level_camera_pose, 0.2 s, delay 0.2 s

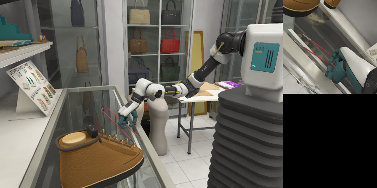R -67 451 843, 0 100 -1, -86 -1 -51, 4, tips 17 33 106, 18 61 107, 7 43 75, -10 40 66, -22 39 59. Base. Camera 446, 0 31 95, 100 0 0
R483613461500600499414499449004t500500500i500500500m500500500r500500500l500500500 B500500500

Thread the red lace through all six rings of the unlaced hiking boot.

R484613461501600500414501448000t500505500i500494500m499500500
